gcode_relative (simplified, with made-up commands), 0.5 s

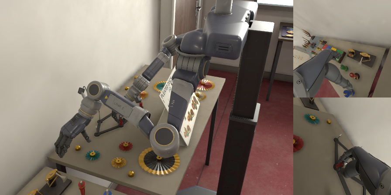R 489 30 838, 0 0 -100, 86 51 0, 9, tips 16 34 124, 24 58 125, 7 58 126, -10 43 56, -22 42 51. L 443 480 1020, 0 0 -100, -54 -84 0, 96, tips 15 12 123, 21 -106 124, 4 -106 125, -13 -107 122, -28 -104 102. Base. Camera -148 1169 1735, 34 -79 -50, -92 -39 0

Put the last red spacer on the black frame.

T1 G91 G1 X0.0 Y0.0 Z-5.6 A0.0 B0.0 C0.0 S0.0
T1 M100 (thumb) -0.5 -5.0 1.1
T1 M100 (index) 0.6 2.8 1.3
T1 M100 (middle) 0.3 2.1 0.7
